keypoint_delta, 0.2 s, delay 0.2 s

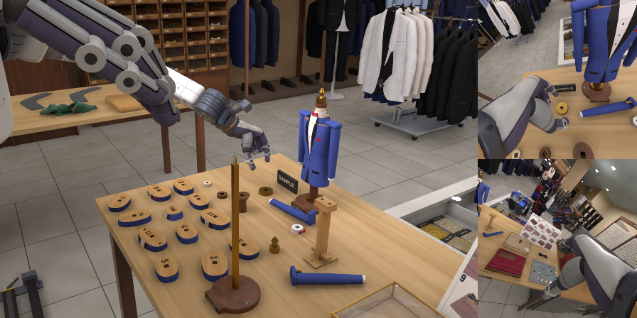R -105 92 238, 31 94 12, 88 -34 33, 96, tips 15 -12 123, 21 106 124, 4 106 125, -13 107 122, -28 104 102. L 60 493 1101, 30 92 -24, -63 0 -78, 35, tips 15 -12 124, 15 -81 125, 6 -44 74, -10 -40 66, -21 -39 60. Camera 1458, 0 40 92, 100 0 0

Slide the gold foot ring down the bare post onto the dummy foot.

R500500500t500500500 L509571523516496496512495509t500500500i500500500m500500500r500500499l500500500
